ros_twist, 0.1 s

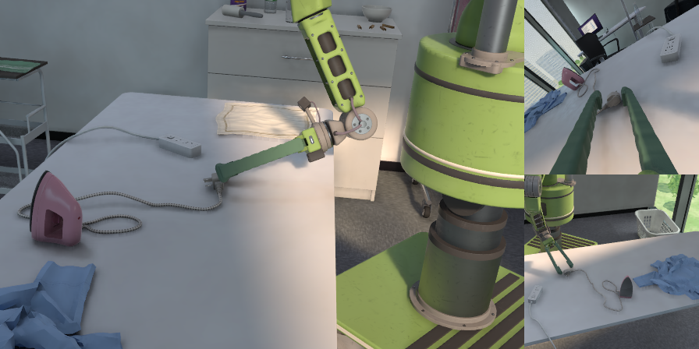R 465 346 43, 49 80 -35, 68 -60 -41, 52. Camera -470 1128 587, 66 -63 -41, -67 -74 5

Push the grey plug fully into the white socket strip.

twist: {linear: {x: 0.017, y: 0.014, z: -0.006}, angular: {x: 0.00, y: 0.00, z: 0.00}}
gripper: {position: 0.052}
